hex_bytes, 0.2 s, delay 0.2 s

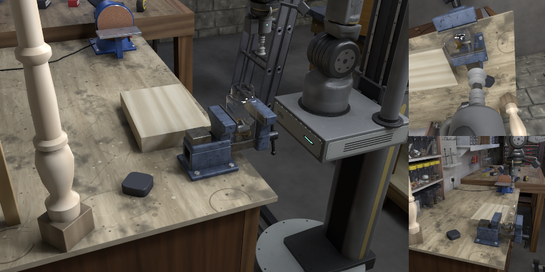R 140 393 1012, 0 100 0, 37 0 -93, 40. Camera 722, 1 53 85, 100 -2 0

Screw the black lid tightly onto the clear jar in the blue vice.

7B17FA84B8007FE6E4000
